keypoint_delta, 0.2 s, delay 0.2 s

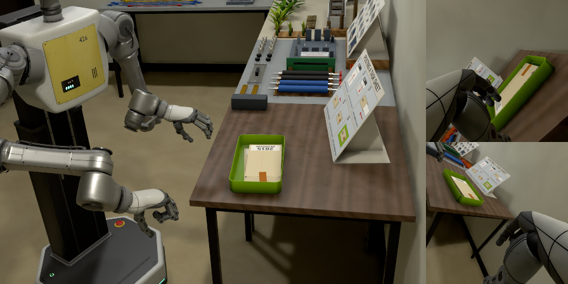R -194 850 1082, 21 97 12, 85 -24 46, 39, tips 12 13 134, 16 89 135, 7 47 80, -11 43 71. L -114 886 1601, 44 89 14, -88 39 27, 59, tips 12 -13 134, 25 -89 135, 7 -88 135, -12 -89 131. Base. Camera 1000, -4 49 87, 100 7 0

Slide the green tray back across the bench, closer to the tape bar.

R502502499504498503496500498t500501500i500499500m500500499r500500500 L502501499503498498496502501t500499500i500500500r500500500 B463499499
